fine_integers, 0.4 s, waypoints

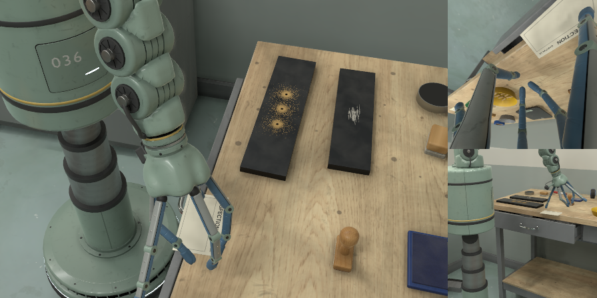R 608 18 67, 42 2 -91, 64 70 31, 26, tips 0 -19 191, 138 -45 165, 11 16 192, -11 16 192, -137 -44 167. Camera 987 -172 776, -58 35 -74, 52 86 0
60753,1792,6725,10563,25239,2529,2607,0,-1916,19148,13820,-4490,16550,1133,1560,19168,-1132,1558,19167,-13693,-4449,16699

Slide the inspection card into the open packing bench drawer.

50170,1532,3954,10078,24305,8820,2604,0,-1988,19102,13819,-4520,16541,1098,1511,19141,-1099,1512,19140,-13856,-4470,16579
